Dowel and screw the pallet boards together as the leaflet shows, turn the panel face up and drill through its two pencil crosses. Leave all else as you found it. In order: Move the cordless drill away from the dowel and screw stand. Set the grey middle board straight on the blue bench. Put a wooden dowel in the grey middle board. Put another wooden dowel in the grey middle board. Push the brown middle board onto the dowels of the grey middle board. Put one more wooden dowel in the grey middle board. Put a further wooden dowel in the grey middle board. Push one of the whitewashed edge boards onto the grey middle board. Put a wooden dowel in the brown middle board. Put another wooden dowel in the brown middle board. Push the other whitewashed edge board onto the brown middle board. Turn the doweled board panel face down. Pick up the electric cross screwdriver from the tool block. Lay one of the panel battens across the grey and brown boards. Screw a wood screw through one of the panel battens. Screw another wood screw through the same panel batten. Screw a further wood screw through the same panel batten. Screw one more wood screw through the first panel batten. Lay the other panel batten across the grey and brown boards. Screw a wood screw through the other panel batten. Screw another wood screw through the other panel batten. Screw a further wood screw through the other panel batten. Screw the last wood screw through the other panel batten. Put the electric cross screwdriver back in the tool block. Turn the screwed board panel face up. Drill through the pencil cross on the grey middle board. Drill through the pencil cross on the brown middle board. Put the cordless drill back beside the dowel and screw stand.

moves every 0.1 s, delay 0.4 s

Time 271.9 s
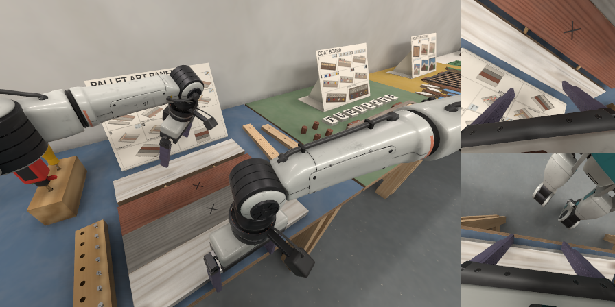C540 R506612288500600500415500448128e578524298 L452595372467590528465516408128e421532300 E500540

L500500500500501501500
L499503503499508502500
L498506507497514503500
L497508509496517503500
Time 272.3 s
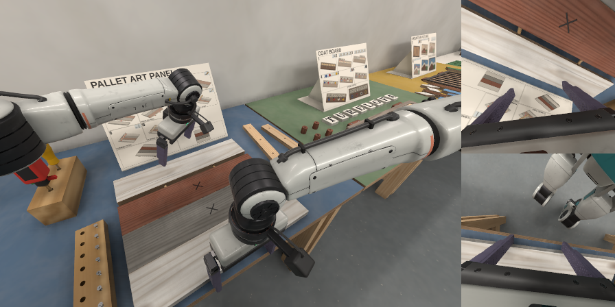C540 R506612288500600500415500448128e578524298 L451597373468590530457514411128e420532300 E500540

L498508509497518503500
L498508508497517503500
L498508508496517503500
L498509509497517502500
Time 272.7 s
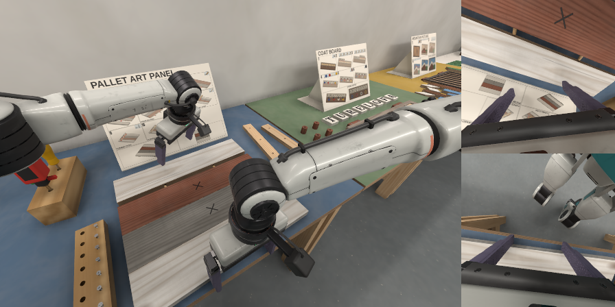C540 R506612288500600500415500448128e578524298 L451597374469590531449512415128e420533300 E500540

L498510508497516501500
L499512504498511501500
L500513502499505500500
L501514500500502500500
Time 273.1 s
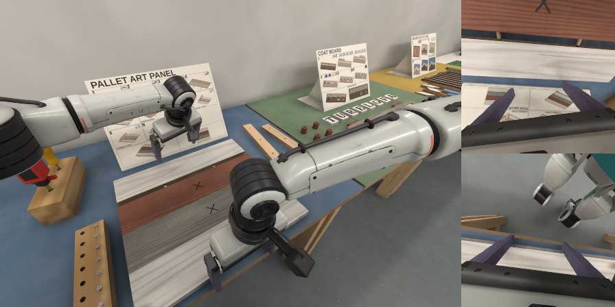C540 R506612288500600500415500448128e578524298 L450601378474590534426503433128e418534299 E500540

R499500500 L501514499
R499500501 L502509497500500500500
R499500502501500500500 L503503496
R498500502 L502501496499500500500
